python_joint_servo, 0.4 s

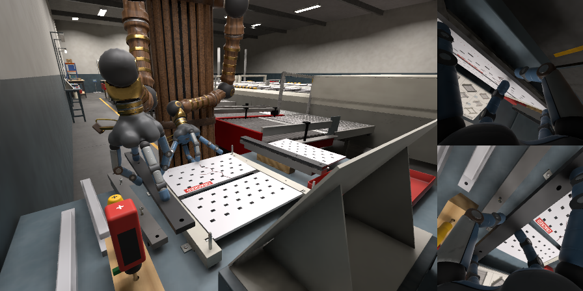R joints 3 12 7 100 5 -113 -109, 602 -297 151, -2 11 -99, -18 98 11, 34, tips 0 -26 178, 134 1 166, 0 27 178, -134 0 167. L joints -18 -20 -45 101 -58 -75 79, 337 -78 56, 69 13 -71, -70 -13 -71, 21, tips 0 26 178, 135 -2 167, 0 -14 176, -135 -1 167. Torso joints 572. Base. Camera 1144 -321 420, -86 38 -33, 40 92 0
right.servo_j([0.057, 0.207, 0.121, 1.740, 0.085, -1.978, -1.894])
right.gripper.move(0.034)
right.move_thumb(0.000, -0.026, 0.178)
right.move_index(0.134, 0.001, 0.166)
right.move_middle(0.000, 0.027, 0.178)
right.move_ring(-0.134, 0.000, 0.167)
left.servo_j([-0.310, -0.351, -0.778, 1.767, -1.015, -1.307, 1.386])
left.gripper.move(0.021)
left.move_thumb(0.000, 0.026, 0.178)
left.move_index(0.135, -0.002, 0.167)
left.move_middle(0.000, -0.014, 0.176)
left.move_ring(-0.135, -0.001, 0.167)
torso.move(0.572)
base.move(0.000, 0.000, 0.000)

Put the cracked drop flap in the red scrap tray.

right.gripper.move(0.019)
right.move_thumb(0.000, -0.004, 0.165)
right.move_index(0.127, 0.000, 0.171)
right.move_middle(-0.001, -0.004, 0.160)
right.move_ring(-0.126, 0.000, 0.171)
left.servo_j([-0.324, -0.336, -0.747, 1.893, -0.885, -1.394, 1.245])
left.gripper.move(0.081)
left.move_thumb(0.000, 0.054, 0.179)
left.move_index(0.145, 0.000, 0.158)
left.move_middle(0.000, -0.050, 0.179)
left.move_ring(-0.141, 0.000, 0.162)
